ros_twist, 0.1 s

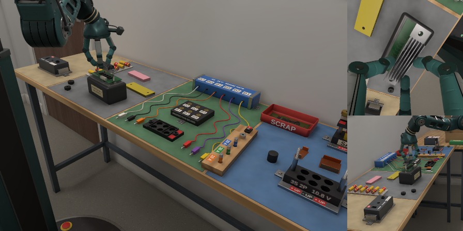R 91 375 936, 3 -2 -100, -67 -74 -1, 35, tips 0 -28 153, 21 12 152, -21 12 152. Base. Camera 417 -583 1272, -5 87 -49, 100 7 2

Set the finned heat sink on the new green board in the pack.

twist: {linear: {x: 0.006, y: 0.002, z: -0.007}, angular: {x: 0.00, y: 0.00, z: 0.00}}
gripper: {position: 0.020}
thumb: {thumb_x: 0.000, thumb_y: 0.000, thumb_z: 0.000}
index: {index_x: 0.000, index_y: 0.000, index_z: 0.000}
middle: {middle_x: 0.000, middle_y: 0.000, middle_z: 0.000}
cmd_vel: {linear: {x: 0.000, y: 0.000}, angular: {z: 0.00}}
